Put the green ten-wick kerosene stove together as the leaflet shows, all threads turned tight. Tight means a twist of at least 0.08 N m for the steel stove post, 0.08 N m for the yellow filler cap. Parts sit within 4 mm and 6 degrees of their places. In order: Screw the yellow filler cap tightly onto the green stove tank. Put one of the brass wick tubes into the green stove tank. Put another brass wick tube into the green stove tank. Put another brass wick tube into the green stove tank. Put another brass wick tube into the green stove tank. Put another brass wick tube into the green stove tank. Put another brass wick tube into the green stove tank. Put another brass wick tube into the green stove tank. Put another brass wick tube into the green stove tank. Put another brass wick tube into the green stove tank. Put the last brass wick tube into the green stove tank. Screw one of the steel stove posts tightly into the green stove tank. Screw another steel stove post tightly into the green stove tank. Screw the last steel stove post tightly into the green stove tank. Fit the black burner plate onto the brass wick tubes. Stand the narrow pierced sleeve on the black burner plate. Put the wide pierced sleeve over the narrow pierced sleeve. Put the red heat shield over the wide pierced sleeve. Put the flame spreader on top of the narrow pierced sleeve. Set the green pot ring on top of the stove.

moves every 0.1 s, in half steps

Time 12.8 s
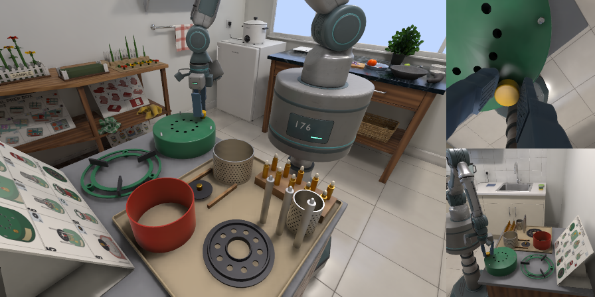C535 R482595445500600501514500599028e524445448

hold
R502502502
R504506501500508500500
R509504502500546500500
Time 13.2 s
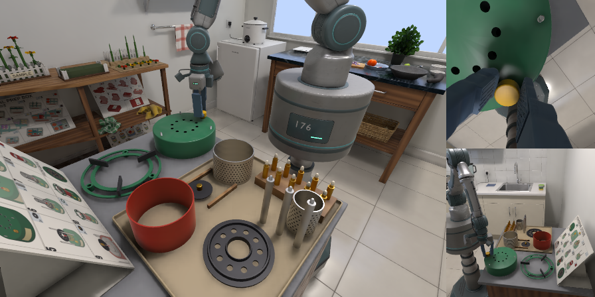C535 R483596446500600500516500599028e524446448

R513502504500588500500
R516498501500612500500
R516498499500616500500
R516498497498616502500
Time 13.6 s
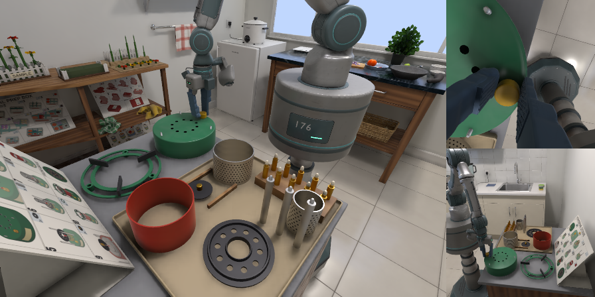C535 R485596445500600501576499565028e524445448

R515498493500618502500
R513498491500618500500
R510498488498618500500
R507498486498616500500
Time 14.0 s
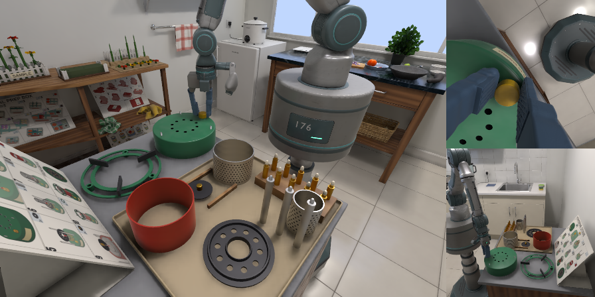C535 R488596443500600501599500487028e525445447

R505498487498616502500
R501498485498618502500
R497498486498618502500
R496498489500616502500
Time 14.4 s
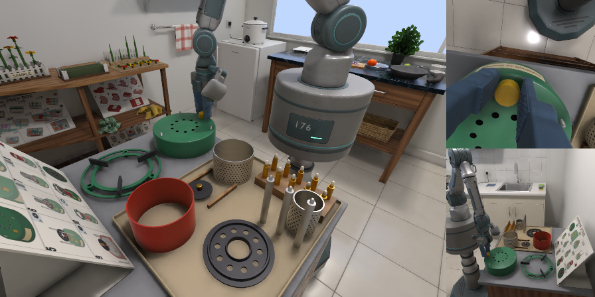C535 R488596440501600500556500417028e525445445

R492498489500616502500
R490498492500618502500
R489498494500618502500
R487498498500616502500
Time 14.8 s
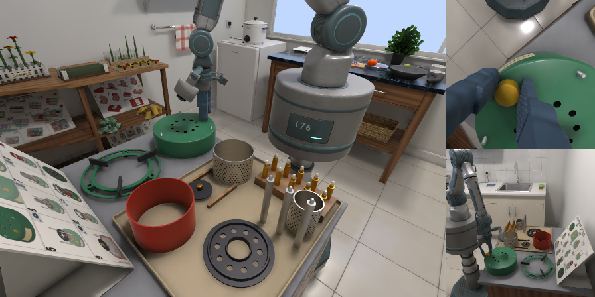C535 R485596438501600500476500403028e524446444

R488498500500616502500
R487498505502616502500
R489498506502616500500
R490498510502616500500
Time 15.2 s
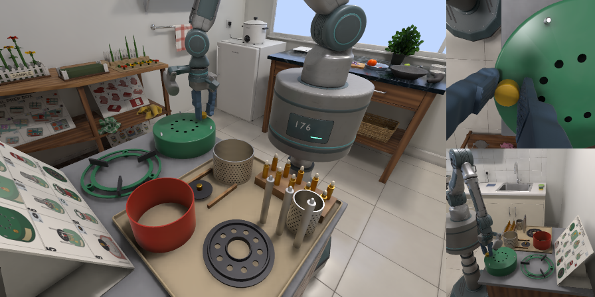C535 R482596438500600499412500452028e523447444

R492498512502616500500
R495498515502616500500
R497498517502616500500
R499498516502616500500
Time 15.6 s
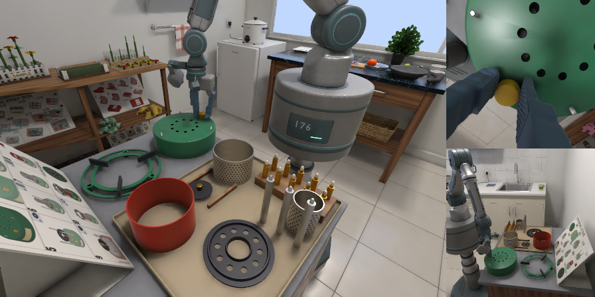C535 R480597441500600499406500533028e522447446

R503498516502616500500
R507498515500616500500
R509498515500610500500
R506498509500570500500
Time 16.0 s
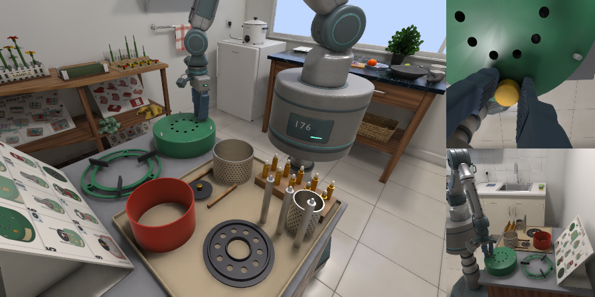C535 R481597444499600500460500592028e523447448

R503498504500528500500
hold
hold
R500498500500500500512
hold
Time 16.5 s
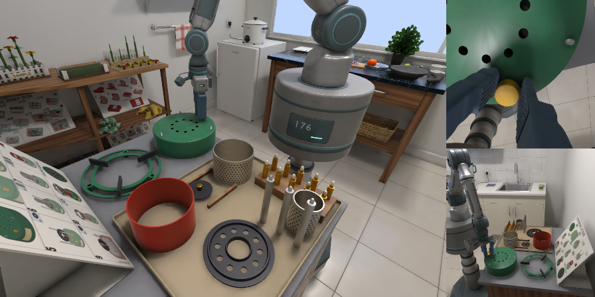C535 R481597445500600500471500596028e523447448

hold
R500498500500498500500
hold
hold
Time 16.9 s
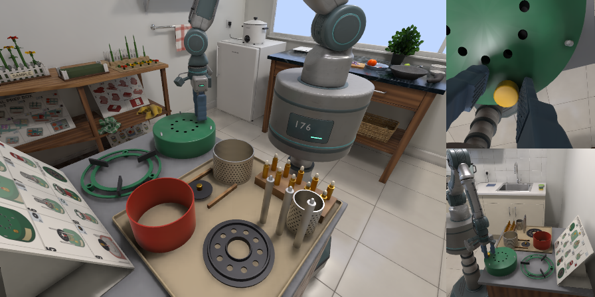C535 R481597445500600500471500596040e522447448

R504498501500496500500
R507494505500478500500
R510492508500452500500
R503494504500422500500
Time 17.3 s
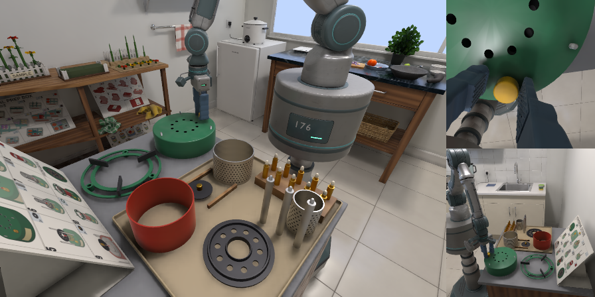C535 R481596445500600500456500590040e523446448

R495496495500400500500
R489498488500390500500
R493498485500386500500
R497498484498386500500
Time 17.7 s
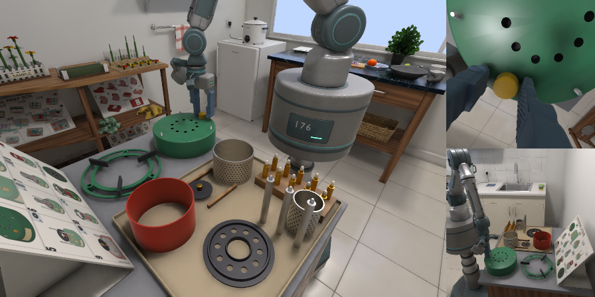C535 R480596443500600500406500535040e522447447

R501496484498388500500
R505496485498388500500
R507498484500388500500
R511498485500388500500
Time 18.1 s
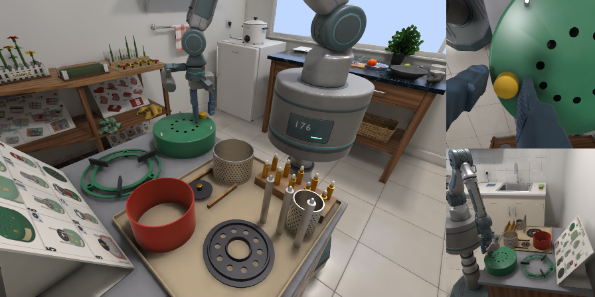C535 R480596440500600500410501456040e523447445

R514498487498388500500
R516496491498386500500
R517496493498386500500
R520498496500388500500
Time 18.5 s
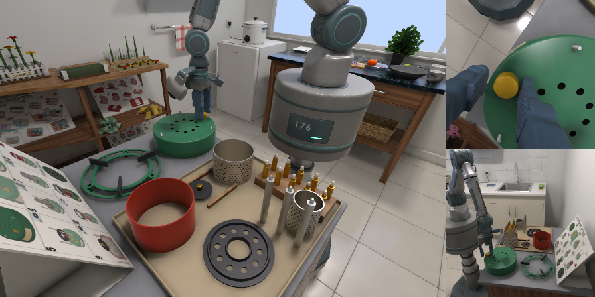C535 R483596437500600500471500404040e524446443

R520498500500388500500
R519498504500388500500
R520498508498388500500
R518498511500388498500
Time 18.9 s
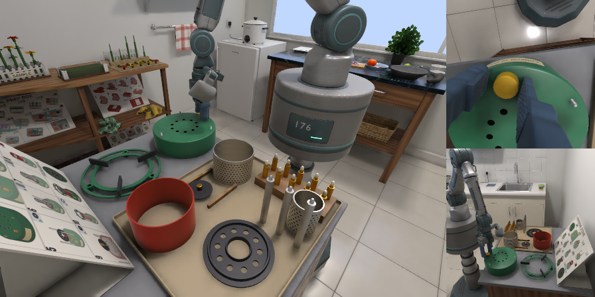C535 R486596438500600500549500413040e525445444

R515496513500386498500
R509498515500386500500
R506498517500394500480
R502498512500432500500
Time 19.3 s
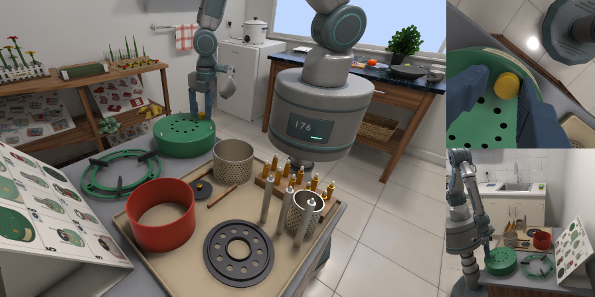C535 R488596441500600500597500474040e525445445

hold
hold
hold
hold
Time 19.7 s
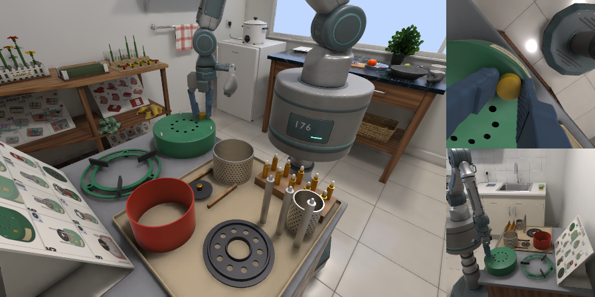C535 R488596441500600500599500485028e525445446

R502496500500506500500
R499498496500542500500
R496498493500582502500
R494498491500604502500
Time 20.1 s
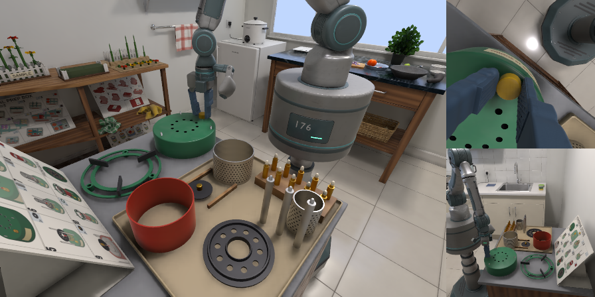C535 R487596440501600500590499457028e525445445

R492498491500608502500
R491498494500608502500
R489498494500608502500
R487498498500608502500
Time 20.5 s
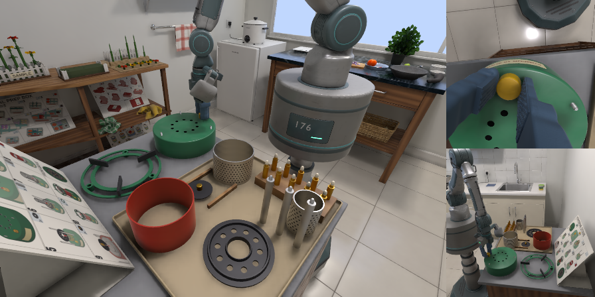C535 R486596438501600500544499410028e524446444

R488498500500608502500
R489498504502608502500
R489498506502608502500
R489498508502608502500
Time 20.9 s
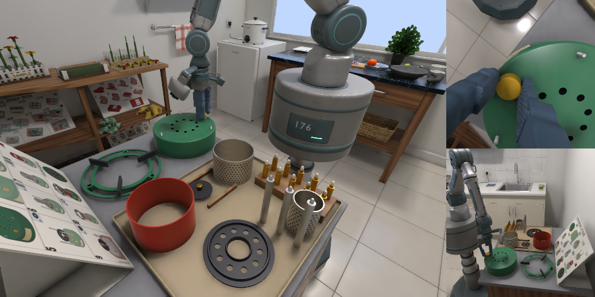C535 R483596438501600499459499409028e523446444

R490498510502608502500
R493498514502608500500
R495498515502608500500
R497498515502608500500
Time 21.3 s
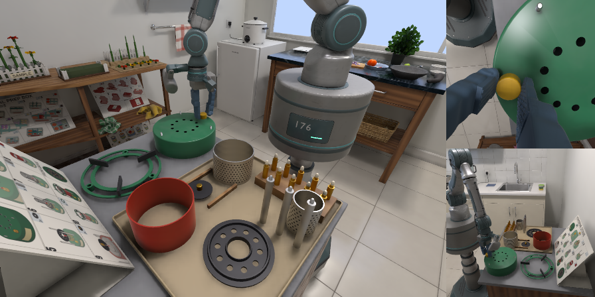C535 R481596440500600499407499464028e523447446

R501498516502608500500
R503498516502608500500
R505498515502608498500
R509498515502606498500
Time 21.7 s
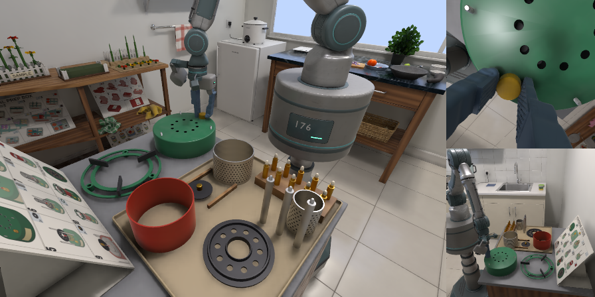C535 R481597443499600499408500540028e523447447

R511498512502608498500
R512498510502608498500
R512500508500604500500
R509500504500570500500
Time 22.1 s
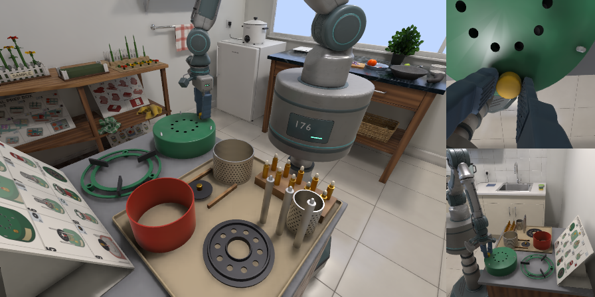C535 R483597445500600500459500591029e523446448

hold
R496498501
hold
R496498501500502502511
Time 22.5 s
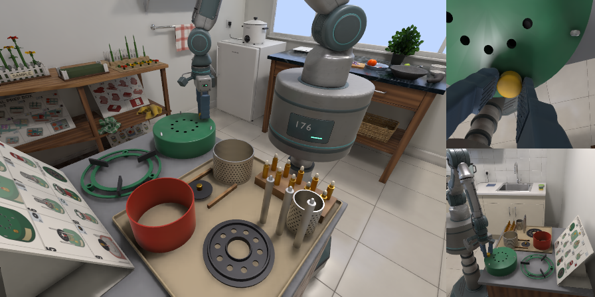C535 R484597445501600500471500596028e523446448

hold
hold
hold
hold
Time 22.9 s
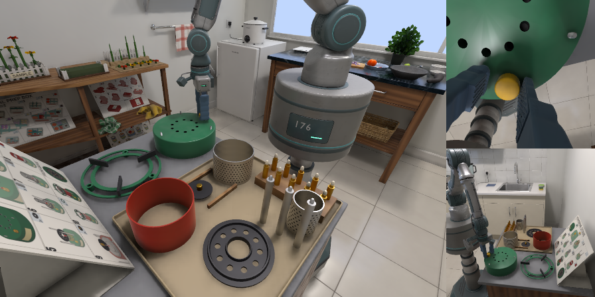C535 R483597445500600500471500596039e523446448

R503490504
R501480506
R501468506
R504458499
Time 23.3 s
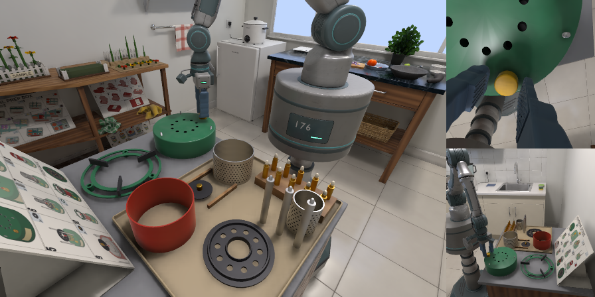C535 R483594446500600501472499596039e525444449

R517448482500490500500
R534446465500478500482
R550466445500468500500
R558490435500462500500
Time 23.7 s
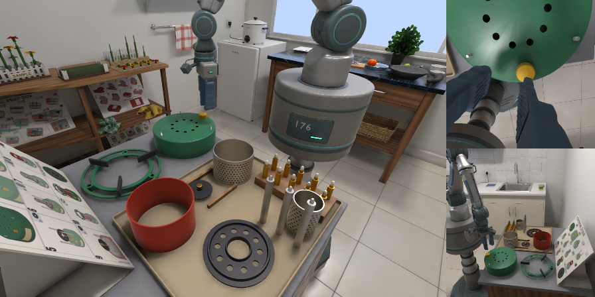C535 R488584439499600501459499591030e535437445

R562504431498460498500
R562504431498458498500
R562504431498458498500
R563506430500460500500
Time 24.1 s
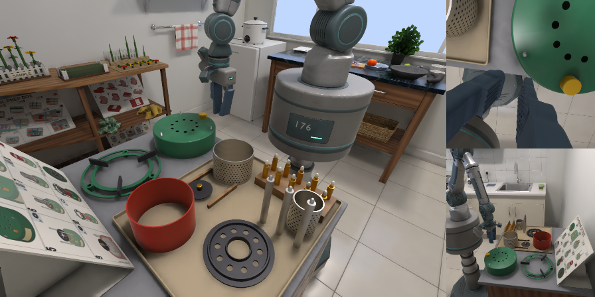C535 R501586425500600500434500575021e539435437

R561506429498460500500
R561504429498460498500
R562504431498458498500
R563504430498458500500
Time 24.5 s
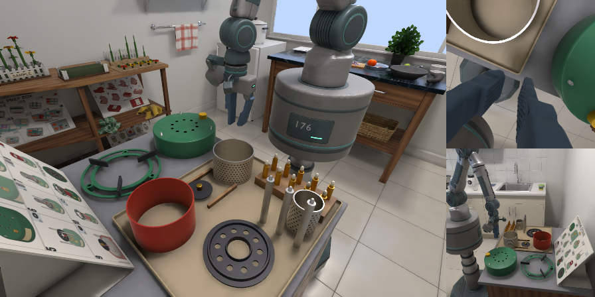C535 R513587410500600501415499553021e544435427

R563506430498460500500
R561504429498460498500
R561504429500460498500
R561504429498458498500
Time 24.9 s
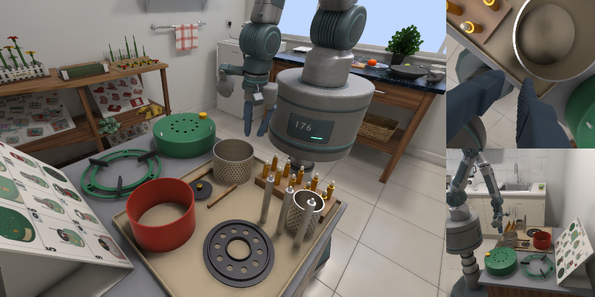C535 R526589395499600501403499526021e551435417

R563506428498458498500
R560506433498460498500
R550504445498468498500
R535502460498478498500
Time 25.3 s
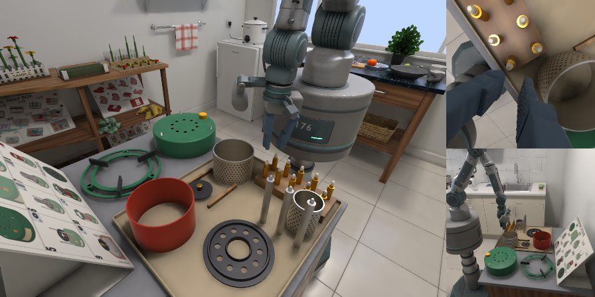C535 R536590383499600501400499500021e557436408

R518500480
R507498493500496500500
hold
hold
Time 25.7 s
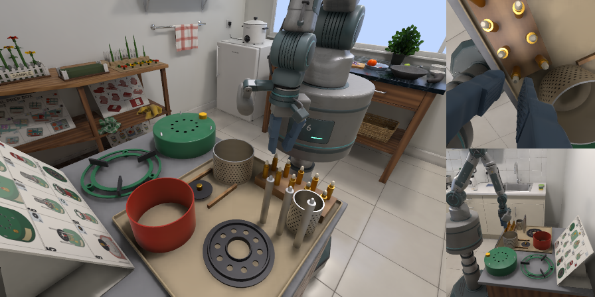C535 R540590379499600501400499493021e559437406

R498504502498502498500
R496510503
R496516503
R500522500
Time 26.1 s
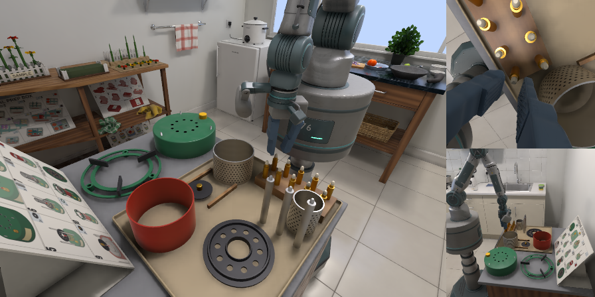C535 R539592379500600500400500494021e557438405

R502534502
R502544502
R500544502
R500534502
